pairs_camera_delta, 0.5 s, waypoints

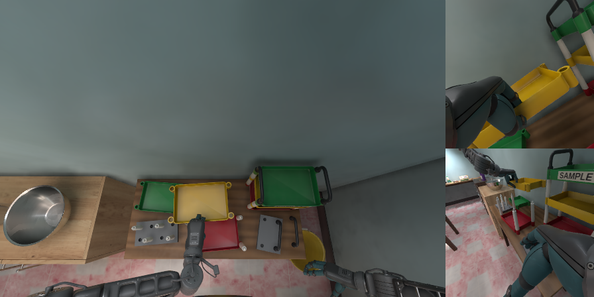R 381 535 719, -36 75 55, -71 -60 36, 96, tips 15 -12 123, 21 106 124, 4 106 125, -13 107 122. L -89 306 771, -1 -2 100, 1 100 2, 0, tips 16 -37 122, 23 -49 124, 6 -48 124, -10 -42 56. Base. Head 0 69. Camera 1078, 0 -36 -93

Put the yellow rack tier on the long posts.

R: position x=+0 y=+0 z=+0 thumb thumb_x=+0 thumb_y=+0 thumb_z=+0 index index_x=+0 index_y=+0 index_z=+0 middle middle_x=+0 middle_y=+0 middle_z=+0 ring ring_x=+0 ring_y=+0 ring_z=+0 | L: position x=+6 y=+31 z=-114 rotation rx=+2.7 ry=-0.3 rz=-0.9 thumb thumb_x=+7 thumb_y=-46 thumb_z=-31 index index_x=-7 index_y=+25 index_z=-16 middle middle_x=-4 middle_y=+26 middle_z=-21 ring ring_x=+0 ring_y=-1 ring_z=+0 | base forward=+0 left=+0 turn_left=+0.0 | head pan=-0.2 tilt=+0.0
